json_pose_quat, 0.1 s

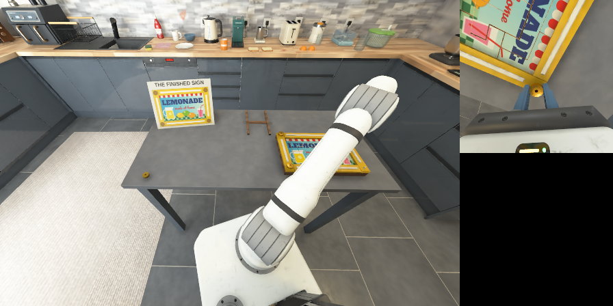R 371 -613 64, 0 0 -100, 98 20 0, 26. Base. Head -18 50. Camera -3 126 595, 61 -20 -77, -31 -95 0
{"arm": {"position": [0.371, -0.613, 0.064], "rotation": [0.001, -0.631, -0.776, 0.000], "gripper": 0.026}, "base": [0.000, 0.000, 0.000], "head": [-0.311, 0.874]}

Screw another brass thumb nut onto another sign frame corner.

{"arm": {"position": [0.371, -0.613, 0.061], "gripper": 0.000}, "base": [0.000, 0.000, 0.001]}
